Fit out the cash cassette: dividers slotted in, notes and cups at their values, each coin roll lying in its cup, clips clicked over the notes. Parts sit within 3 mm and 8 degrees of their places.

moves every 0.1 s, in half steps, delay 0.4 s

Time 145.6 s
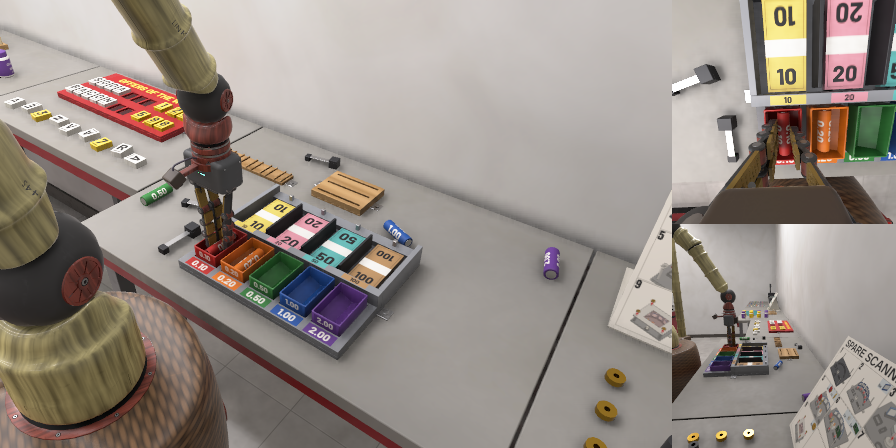C536 R451647436500600499582500443019e429494377

R500496498
hold
hold
hold
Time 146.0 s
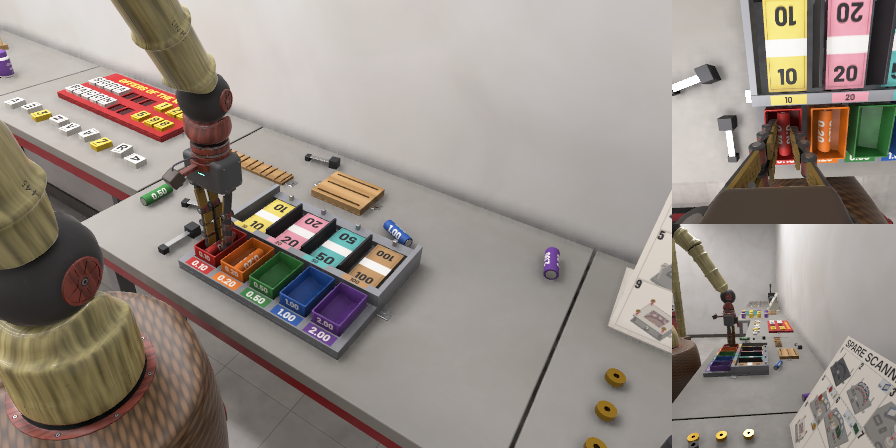C536 R451647436500600499582500443019e429494377

hold
hold
hold
R500482496
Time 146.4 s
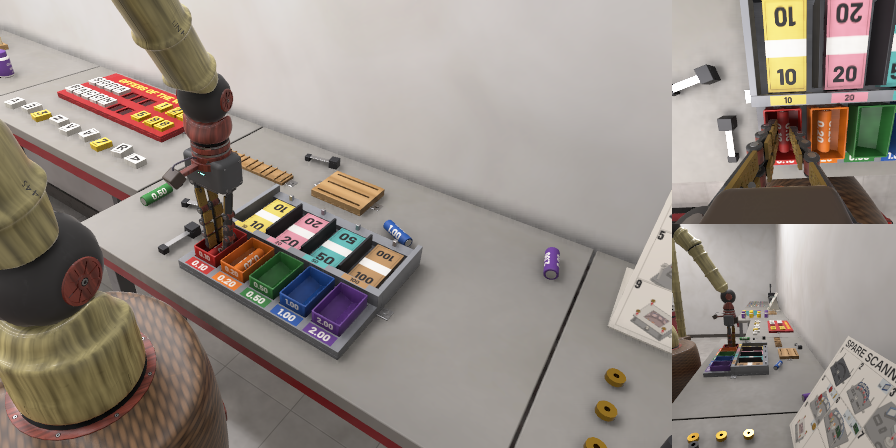C536 R451647436500600499582500443023e429494377

R498460498500500500510
R492430505502500500500
R481416515
R455436543
R429470571500498500500
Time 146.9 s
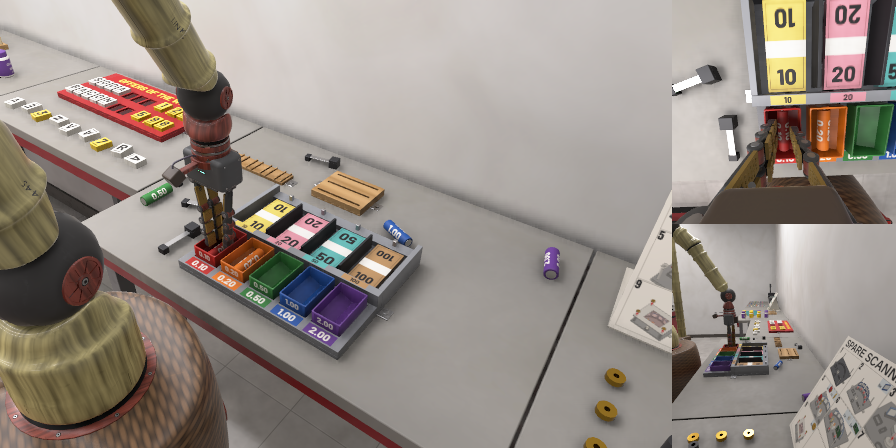C536 R451645436500600499582500443023e428494376

R416492590
R413500593500498502500
R412500591
R412498587
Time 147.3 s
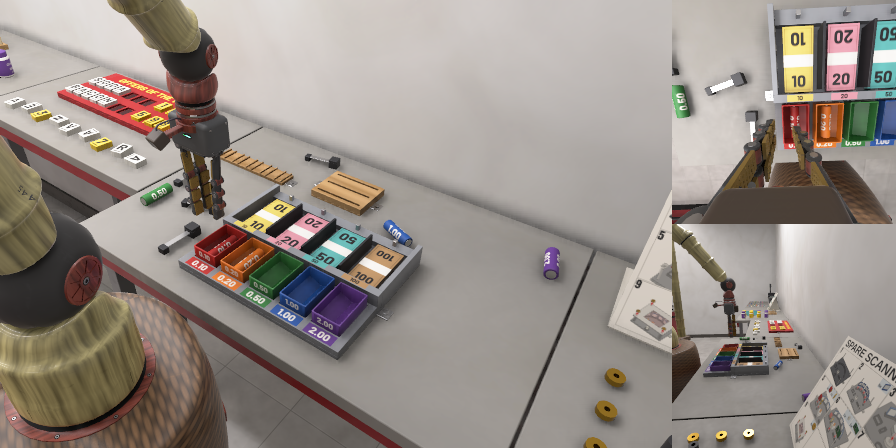C536 R444631442500600500582500443031e424490368

R412498589502498502500
R412502589
R422518580
R435532567502498504500
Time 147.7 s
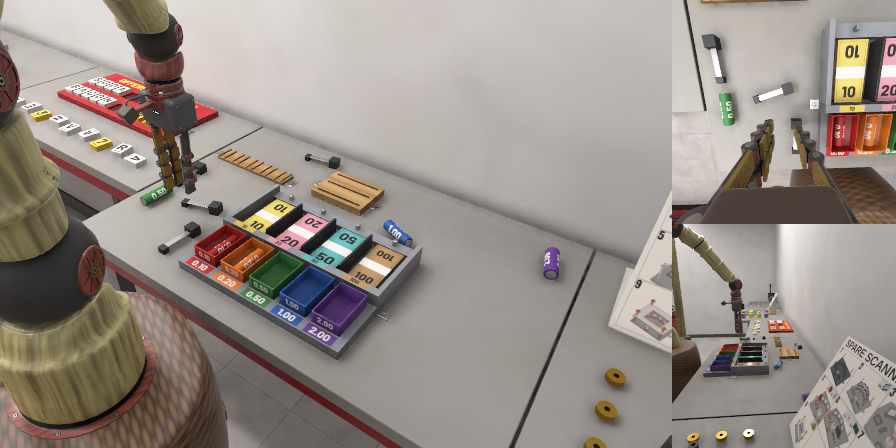C536 R426631462501600499583499444033e422493381

R459538541
R483534515502500502500
R496520498
hold
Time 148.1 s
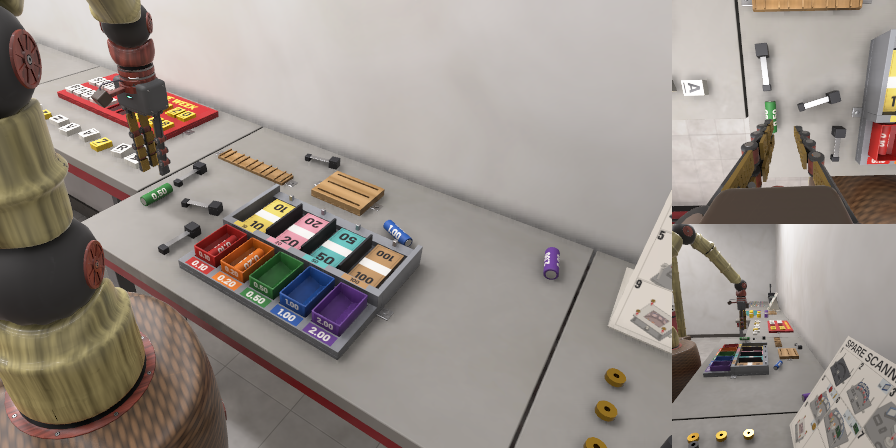C536 R411633479501600499583499445033e417498397

hold
hold
R500510498
R502522496500502500500
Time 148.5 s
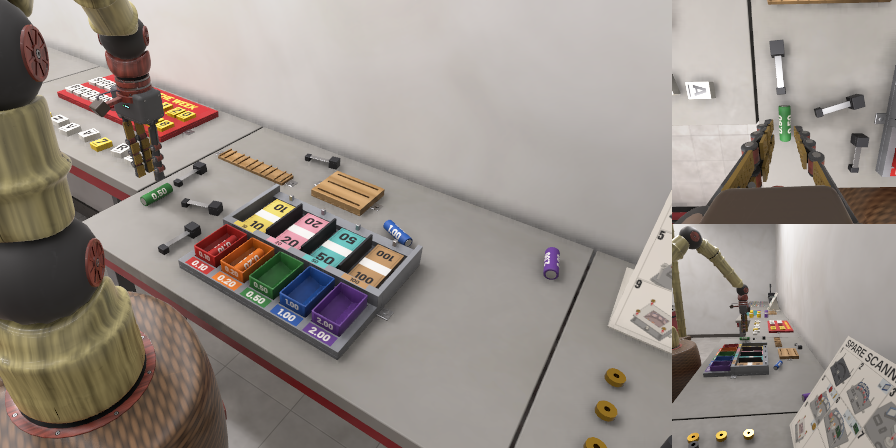C536 R405640484500600500584500445032e414502405

R502538496
R500544496502502500485
R500538496
R500520496
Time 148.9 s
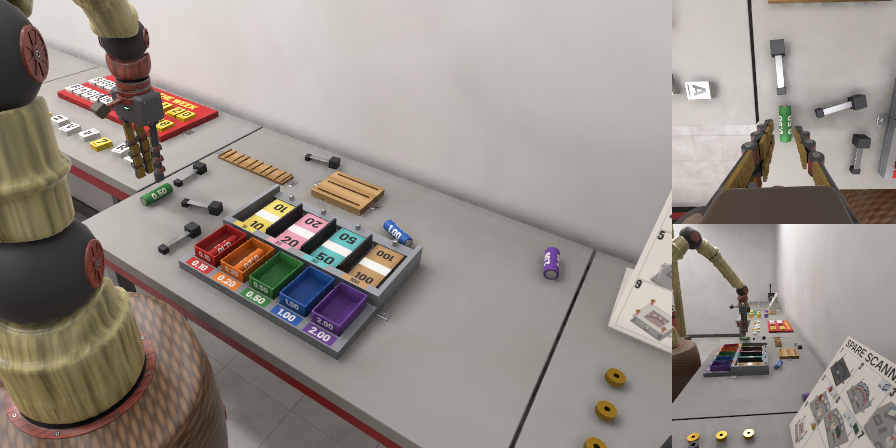C536 R405642484500600500584500445033e414502405

R500508496500500500500
hold
hold
R500496498
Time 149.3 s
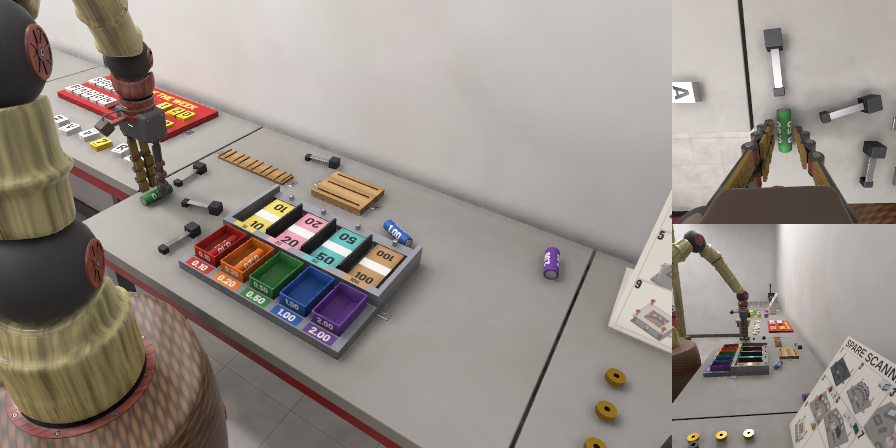C536 R406650484500600500583500444032e414506409

hold
hold
R500480498
R500462498
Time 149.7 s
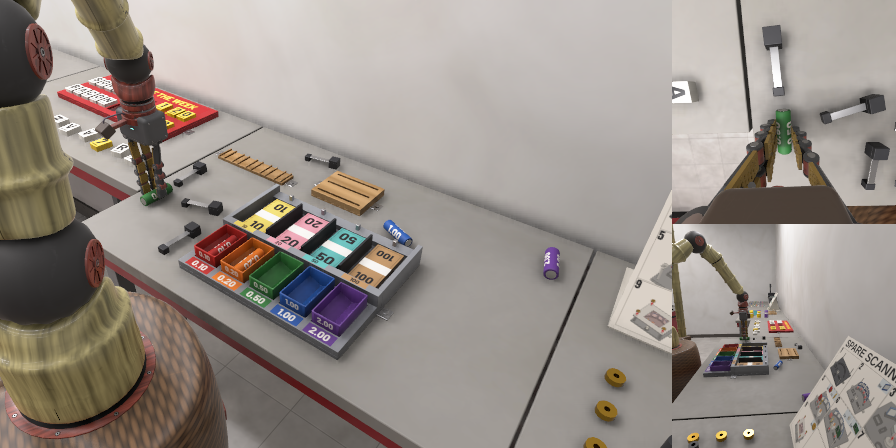C536 R406651484500600500583500444023e414506410

R500432498
R503410492
R522406476
R547424452
R571456433
R586482419
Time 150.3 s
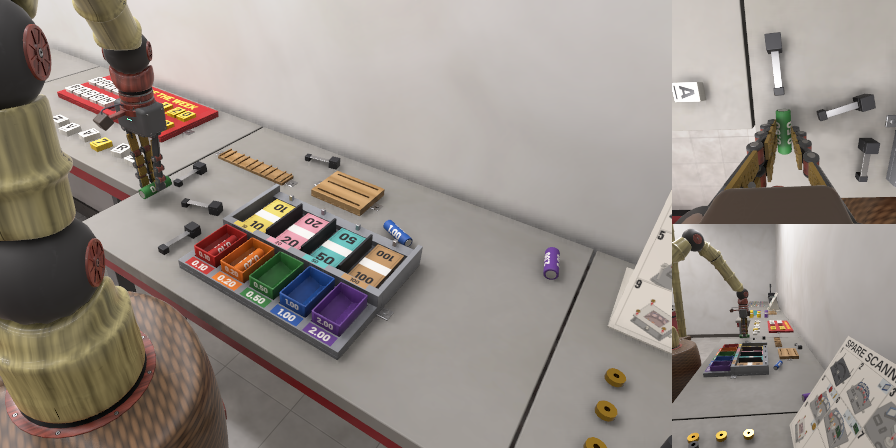C536 R406647484500600500583500444023e415503406

R592498411
R592498411498502498500
R592498411
R592498411
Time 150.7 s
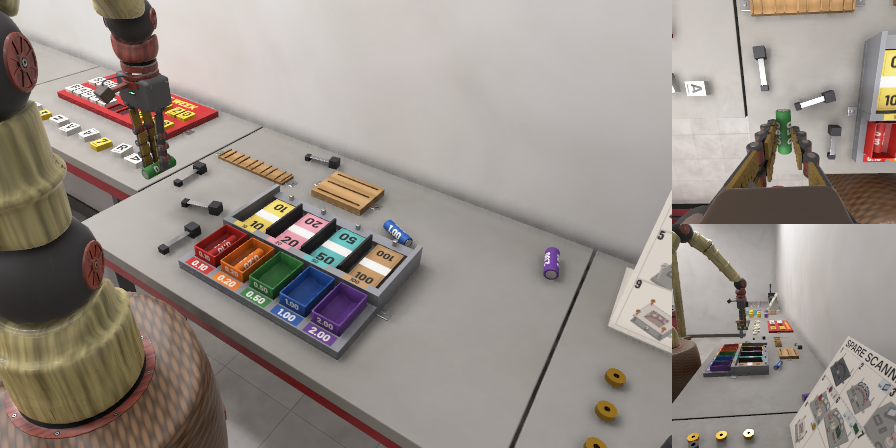C536 R415629475499600501583501444023e419495391

R594498411
R594498411
R594498411
R594498411
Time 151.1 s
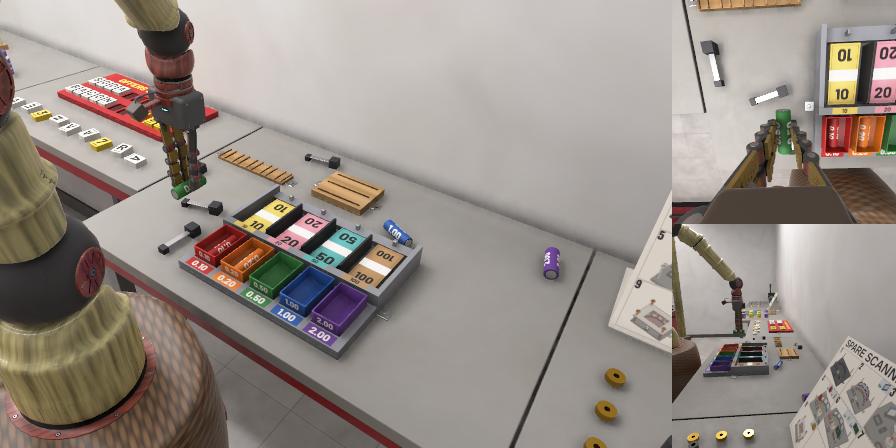C536 R432630459499600501582501443023e424492378

R594498411
R592500411
R582516420496502498500
R567532435
